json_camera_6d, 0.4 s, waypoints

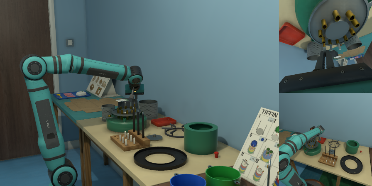R -31 40 2047, -2 63 77, -100 3 -5, 7. Camera 614, -2 -98 -20
{"arm": {"position": [-0.031, 0.040, 2.047], "rotation": [0.057, 0.775, -0.630, -0.998, 0.031, -0.053], "gripper": 0.007}}

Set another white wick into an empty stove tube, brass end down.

{"arm": {"position": [-0.032, 0.051, 2.050], "rotation": [0.059, 0.769, -0.637, -0.998, 0.032, -0.053], "gripper": 0.000}}
